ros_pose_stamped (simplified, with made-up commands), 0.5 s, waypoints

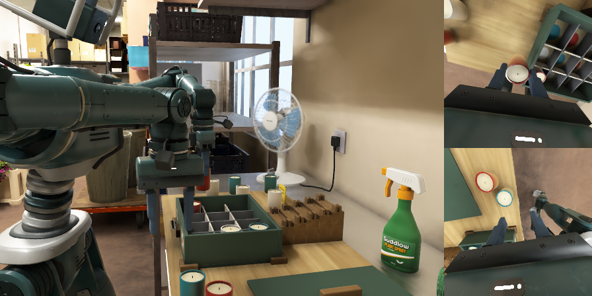R 323 -266 164, 0 0 -100, -95 -30 0, 50. L 345 201 158, 0 1 -100, 30 -96 -1, 45. Base. Camera 430 -898 407, -3 99 -16, 100 3 1
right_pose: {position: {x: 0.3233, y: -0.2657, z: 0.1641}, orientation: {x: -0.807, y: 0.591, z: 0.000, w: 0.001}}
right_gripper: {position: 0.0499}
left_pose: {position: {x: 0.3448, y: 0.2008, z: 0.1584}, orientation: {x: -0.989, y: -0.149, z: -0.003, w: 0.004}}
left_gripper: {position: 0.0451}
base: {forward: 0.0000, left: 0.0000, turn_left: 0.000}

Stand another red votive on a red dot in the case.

right_pose: {position: {x: 0.3241, y: -0.2695, z: 0.1642}, orientation: {x: -0.807, y: 0.591, z: -0.001, w: 0.000}}
left_pose: {position: {x: 0.4105, y: 0.0062, z: 0.1509}, orientation: {x: -0.989, y: -0.149, z: 0.001, w: 0.000}}
left_gripper: {position: 0.0386}
